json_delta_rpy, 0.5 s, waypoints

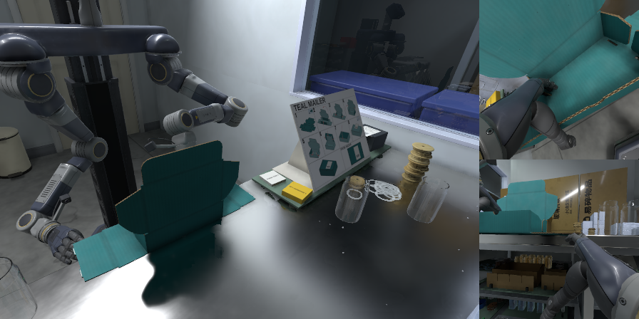R 369 -200 670, 62 62 -47, 71 -21 67, 96, tips 15 -36 106, 21 130 107, 4 131 108, -13 131 104, -31 125 84. L 453 71 770, -13 1 -99, -99 5 13, 96, tips 15 14 120, 21 -110 121, 4 -113 119, -13 -109 120, -28 -106 101. Base. Camera 1018 -271 1275, -63 60 -49, 67 74 5

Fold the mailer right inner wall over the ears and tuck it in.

{"right": {"position": {"x": -1.1, "y": -15.5, "z": 44.2}, "rotation": {"roll": -11.8, "pitch": 4.3, "yaw": 5.4}, "thumb": {"thumb_x": -0.1, "thumb_y": -0.2, "thumb_z": -0.2}, "index": {"index_x": -0.2, "index_y": -0.2, "index_z": -0.9}, "middle": {"middle_x": 0.0, "middle_y": -0.6, "middle_z": 0.7}, "ring": {"ring_x": 0.0, "ring_y": 0.0, "ring_z": -0.1}, "little": {"little_x": 0.0, "little_y": 0.1, "little_z": 0.2}}, "left": {"position": {"x": -2.9, "y": 1.0, "z": -11.4}, "rotation": {"roll": 0.0, "pitch": 2.9, "yaw": -0.2}, "thumb": {"thumb_x": -0.2, "thumb_y": -0.4, "thumb_z": 0.1}, "index": {"index_x": 0.1, "index_y": -0.3, "index_z": 0.1}, "middle": {"middle_x": -0.3, "middle_y": 0.6, "middle_z": 2.3}, "ring": {"ring_x": 0.4, "ring_y": -0.3, "ring_z": 0.3}}}
